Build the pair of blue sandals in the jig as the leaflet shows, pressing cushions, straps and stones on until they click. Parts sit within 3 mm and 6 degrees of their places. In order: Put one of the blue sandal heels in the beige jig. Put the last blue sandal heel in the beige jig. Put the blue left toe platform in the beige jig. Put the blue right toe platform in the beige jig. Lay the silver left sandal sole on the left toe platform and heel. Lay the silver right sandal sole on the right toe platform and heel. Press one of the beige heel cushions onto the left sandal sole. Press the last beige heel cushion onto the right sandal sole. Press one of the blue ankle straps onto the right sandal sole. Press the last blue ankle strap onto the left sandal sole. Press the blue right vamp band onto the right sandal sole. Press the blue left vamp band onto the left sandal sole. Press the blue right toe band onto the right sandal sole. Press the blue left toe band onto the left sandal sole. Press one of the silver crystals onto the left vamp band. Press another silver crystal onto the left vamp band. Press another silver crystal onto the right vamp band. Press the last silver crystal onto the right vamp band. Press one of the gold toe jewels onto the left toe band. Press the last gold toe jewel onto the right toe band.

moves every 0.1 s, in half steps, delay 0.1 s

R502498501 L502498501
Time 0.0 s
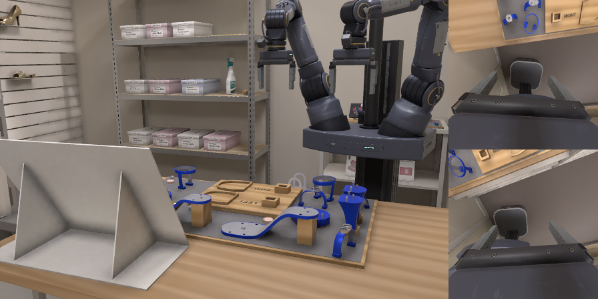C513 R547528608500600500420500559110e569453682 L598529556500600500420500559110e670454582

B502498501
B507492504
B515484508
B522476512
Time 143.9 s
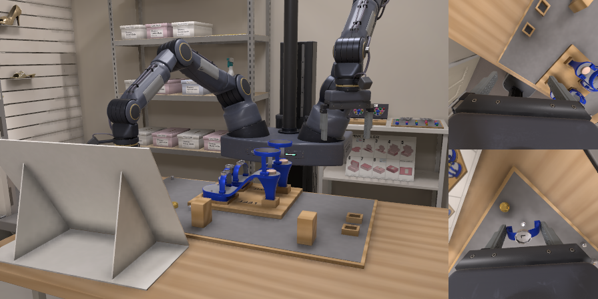C513 R435593520500600500458500591073e462497583 L584556518500600500401500489110e615453575

R565486513500430500500
R564488515500430500500
R564488515502428501500
R564486515502430501500
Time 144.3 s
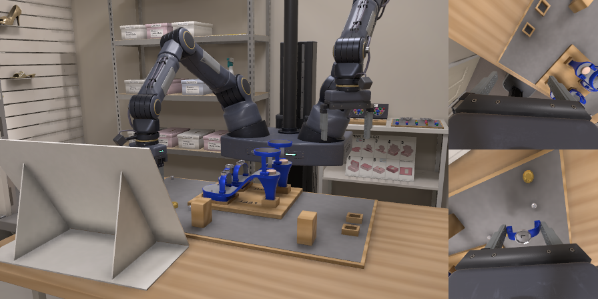C513 R449590522500600500418500557073e465489586 L584556518500600500401500489110e615453575

R565486513501428498500
R564488515501428498500e500486513
R564488515500428500500e501486512
R564488515500428500500
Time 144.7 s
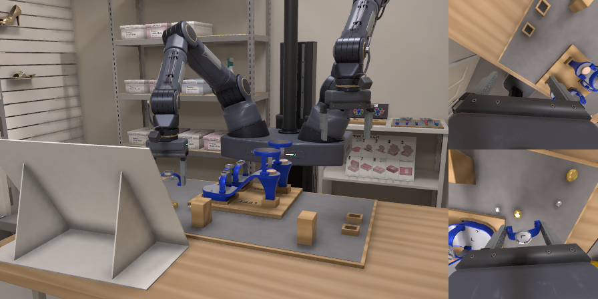C513 R462588525500600500400500507073e466484589 L584556518500600500401500489110e615453575

R567486514500428500500
R564488515501430498500
R564488515501430498500
R564488515500430500500
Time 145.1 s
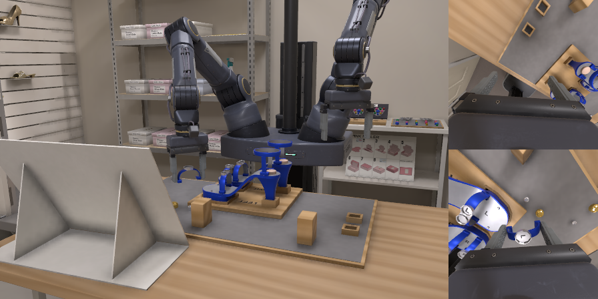C513 R476586528500600500410500456073e468481591 L584556518500600500401500489110e615453575

R564488515500430500500
R558492514500436500500
R550498512500442500500
R538506509500458500500
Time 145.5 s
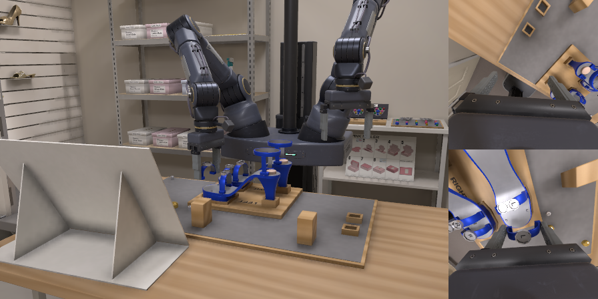C513 R489584530500600500443500418073e469479591 L584556518500600500401500489110e615453575

R526512507501474498500
R512514504500486500500
R503512504
hold
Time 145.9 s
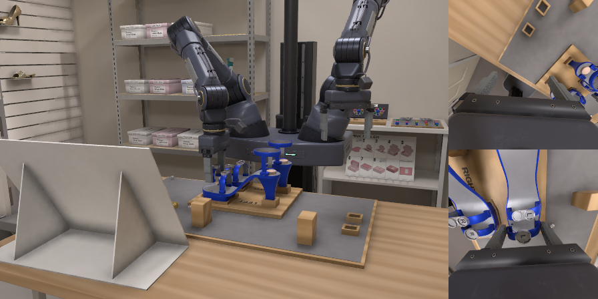C513 R494586531500600500459500409073e470481589 L584556518500600500401500489110e615453575

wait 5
R499500502
hold
hold
hold
R499502502
R499508502
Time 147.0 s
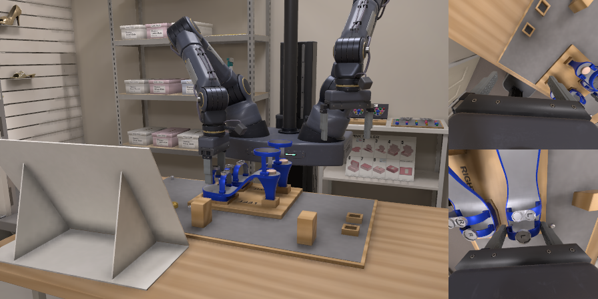C513 R494587531500600500459500409073e470481589 L584556518500600500401500489110e615453575

R499516502
R497520501500498500500
R497520501
R500516500
